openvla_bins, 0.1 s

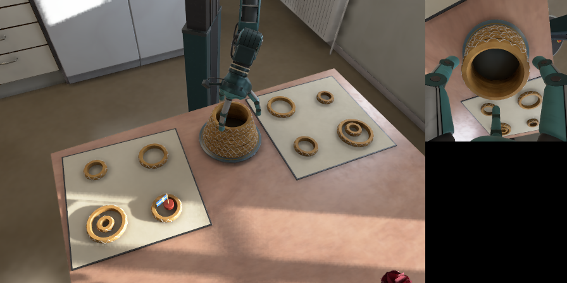R 71 -100 1120, 0 63 77, 51 -66 54, 145, tips 0 -81 153, 70 40 153, -70 40 153. Base. Camera 948, 0 -63 -78

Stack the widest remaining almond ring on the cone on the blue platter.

143 125 126 128 124 123 250 128 128 128 128 128 128 128 128 128 128 128 128
